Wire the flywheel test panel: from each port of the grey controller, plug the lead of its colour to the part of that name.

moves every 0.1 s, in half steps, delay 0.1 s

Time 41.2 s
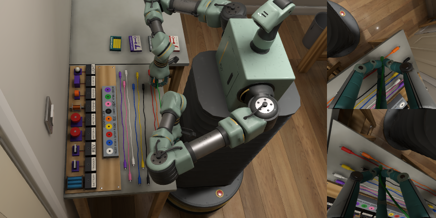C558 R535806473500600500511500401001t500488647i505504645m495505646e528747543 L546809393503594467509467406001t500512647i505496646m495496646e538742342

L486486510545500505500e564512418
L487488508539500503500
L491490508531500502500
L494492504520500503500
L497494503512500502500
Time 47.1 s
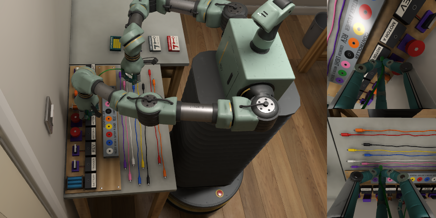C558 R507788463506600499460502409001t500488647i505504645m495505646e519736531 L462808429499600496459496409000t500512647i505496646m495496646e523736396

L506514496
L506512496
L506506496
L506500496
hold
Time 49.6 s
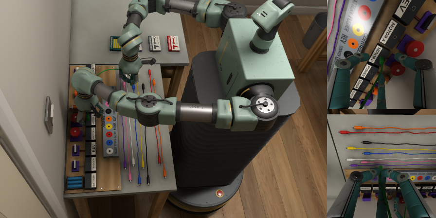C558 R503788462505600499459501409001t500488647i505504645m495505646e518736530 L462806428500600496459496409075t500547646i539478647m461477647e523735394

R412516478501500503500 L498412468503500503500
R408524477 L498394468503500503500
R420528481 L500378475502500507500
R437528487 L503372484501502511500
R458524494 L506368494499502515500
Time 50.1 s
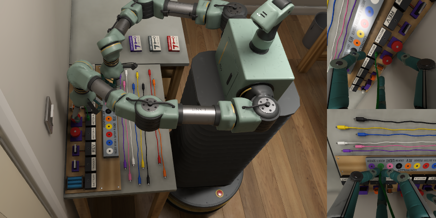C558 R484794458505600500459502409001t500488647i505504645m495505646e515736520 L461783422495600498459496409081t500548646i542476647m458476647e522720383

R476516496 L508370496499500515500
L515380493500498513500
L525398481499494510500
R503498499 L547428461500490506500
R503498499 L564460444501484503500
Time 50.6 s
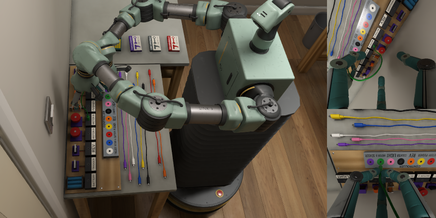C558 R481796458504600499459501409001t500488647i505504645m495505646e515737518 L464759419486599497462492408081t500548646i542476646m458476647e525705373

L580494428501480496500
L586520422501480490500
L586544422503480484500
L585562425504480482500e530550413
L579574430501480484500e528562423
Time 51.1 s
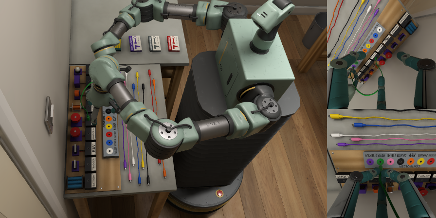C558 R481796457504600499459501409001t500488647i505504645m495505646e515738518 L484766401494600497478496403081t500548646i542476646m458476647e532708350

L575580435500482487500e530566430
L575584437499482491500e536560432
L575586437500482494500e543562430
L575586437499482497500
L573586436500482500500
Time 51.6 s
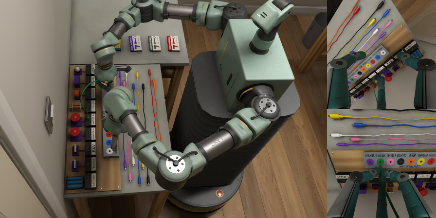C558 R481796457504600499459501409001t500488647i505504645m495505646e515738518 L498783388500600497490497401081t500548646i542476646m458476647e541722333

L572586438500484500500
L572586438500484500500
L571586440498484499500
L568584443498484499500
L559578452498486499500
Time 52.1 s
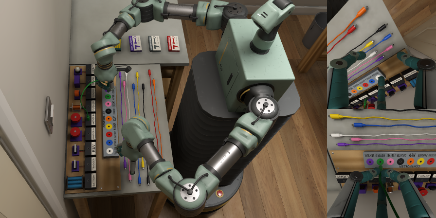C558 R481796457504600500459501409001t500488647i505504645m495505646e515738518 L515805372500600496504496400081t500548646i542476646m458476647e555734320

L544568464500490500500
L526552479500494500500
L514536490
hold
hold
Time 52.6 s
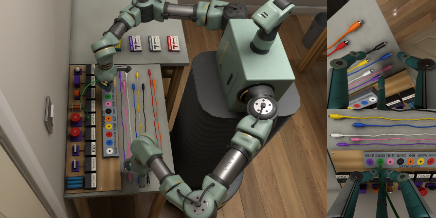C558 R480796457504600500459501409001t500488647i505504645m495505646e515738518 L520815368501600496508496400081t500548646i542476646m458476647e562740316

L501498503
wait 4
R502498505 L499496504
L498496506
hold
hold
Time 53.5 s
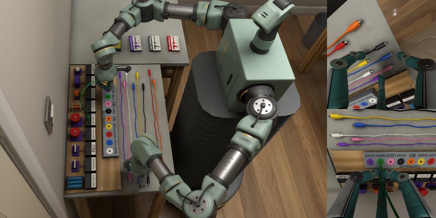C558 R481796458504600500459501409001t500488647i505504645m495505646e515738518 L519815369501600496508496400081t500548646i542476646m458476647e561741317

hold
Lt500499500i498501500m501501500
Lt500490500i495503501m505503501
Li497502502m503502502
Lt500492500i497502502m503502502
Li497502501m504502501
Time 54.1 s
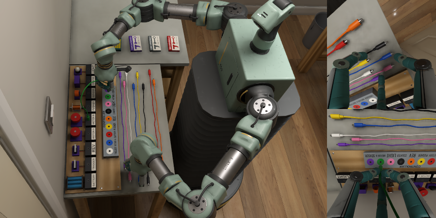C558 R481796458504600500459501409001t500488647i505504645m495505646e515738518 L519815369500600496508496400068t500538647i539478648m462478649e561740317

Li496502501m505503501
Li495502501m505503501
Li495503501m505503500
Li494503500m506504500
Li494504500m506504500
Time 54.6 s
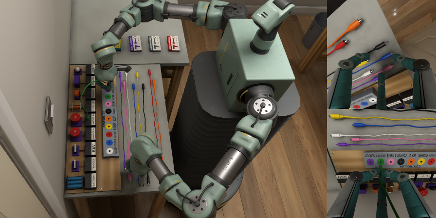C558 R481796458504600500459501409001t500488647i505504645m495505646e515738518 L519815369500600496508496400058t500538647i532481649m469482649e561740317

Li494504500m506503500
Li494504499m506503499
Li494504499m507504499
Li494503499m506504499
Li494503499m506503499
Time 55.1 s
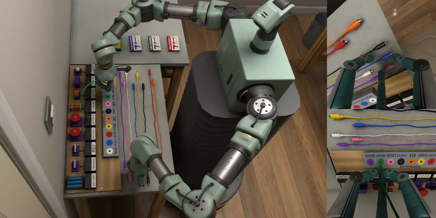C558 R481796458504600500459501409001t500488647i505504645m495505646e515738518 L519815369500600496508496400044t500538647i523487648m478487648e561740317

R502506501 Li494503499m506503499
R501518503 Li494503499m506503499
R501530503497500501500 Li494503499m505503499
R501534503 Li495503499
R501532503
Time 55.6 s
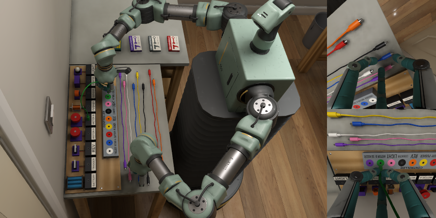C558 R480801458504600499459500409001t500488647i505504645m495505646e516741518 L519815369500600496508496400031t500538647i515491647m486492647e561740317

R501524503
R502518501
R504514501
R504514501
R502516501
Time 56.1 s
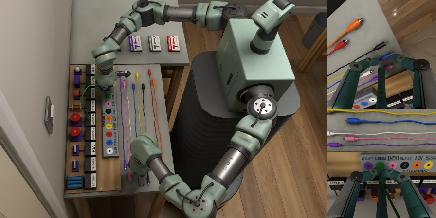C558 R480806458504600499459500409001t500488647i505504645m495505646e516744518 L519815369500600496508496400030t500538647i513492647m486492647e561740317

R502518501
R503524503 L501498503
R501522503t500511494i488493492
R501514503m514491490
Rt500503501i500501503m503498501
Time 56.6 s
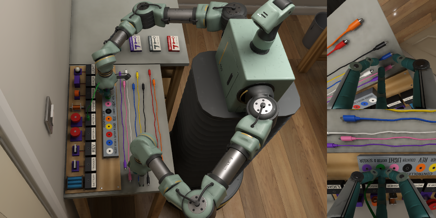C558 R480811458504600499459500409000t500491646i504501644m494504646e517747518 L519815369501600496508496400030t500538647i513492647m486492647e561741317

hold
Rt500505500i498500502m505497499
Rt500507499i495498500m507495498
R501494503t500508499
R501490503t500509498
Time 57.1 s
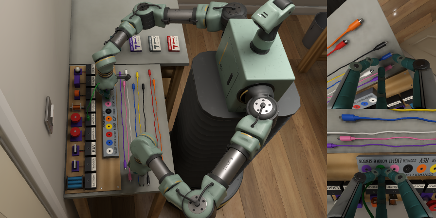C558 R480811458504600499459500409000t500492649i505503649m493504650e517747518 L519815369500600496508496400030t500538647i513492647m486492647e561741317

R502480501t500510495i490494494m513493493
R504472501t500515491i483489488m520489487
R504464501t500519489i478486485m525486483
R503460503
R502458501
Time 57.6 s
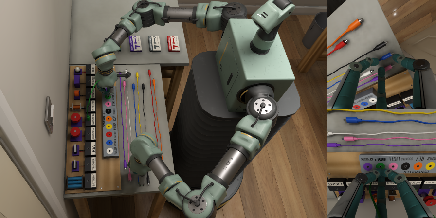C558 R480805458504600499459500409000t500494648i504503649m494503650e516743518 L519815369500600496508496400030t500538647i513492647m486492647e561741317

R502458501i479487485
R502462501
R501464503
R501472503
R503480503
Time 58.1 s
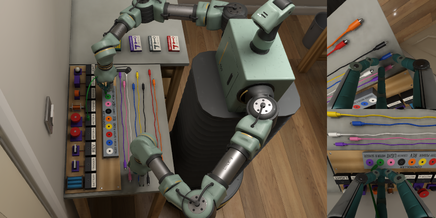C558 R480797458504600499459500409000t500494649i504503649m494503650e515738519 L519815369500600496508496400030t500538647i513492647m486492647e561741317

hold
hold
R502496501t500502498i499499498m503499497
Ri500499498m502499497
Rt500502498i500498498
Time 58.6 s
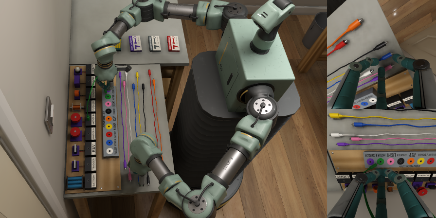C558 R480796458504600499459500409000t500492648i505504648m492504649e515738519 L519815369500600496508496400030t500538647i513492647m486492647e561741317

Rt500503498i499497498m504498497
Rt500505497i496496497m506496496
Ri495496497m507496496
Rt500506497i495496496m507496496
hold
Rm507496496
Rt500496499i501499499m500500499
Rt500495499i500499498
Rt500495499
Rt500495499i498499498m502500498
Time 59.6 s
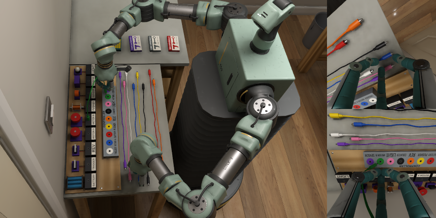C558 R480796458504600499459500409002t500489647i506503646m492503647e515738519 L519815369500600496508496400030t500538647i513492647m486492647e561741317

Rt500495499i497499498m503499498
Rt500495499m503499498
Rt500495499i498499499m504499497
Rt500493500
Rt500492501
